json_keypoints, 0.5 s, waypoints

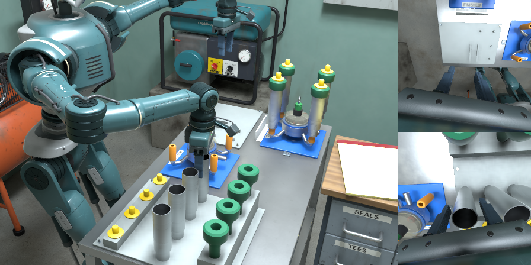R 489 -234 115, 0 0 -100, -3 -100 0, 62. L 479 271 272, 1 -1 -100, -40 -92 0, 42. Base. Camera 650 -1209 783, -15 86 -49, 98 18 2
{"right": {"points": [488.5, -234.0, 234.7, 490.1, -192.6, 114.8, 488.0, -274.5, 114.5]}, "left": {"points": [477.8, 271.7, 392.1, 466.1, 242.2, 272.2, 491.2, 299.3, 271.9]}, "base": [0.0, 0.0, 0.000]}

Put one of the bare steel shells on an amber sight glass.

{"right": {"points": [488.1, -234.0, 234.6, 489.2, -219.8, 114.6, 488.7, -247.5, 114.6]}, "base": [-0.2, 0.1, 0.000]}
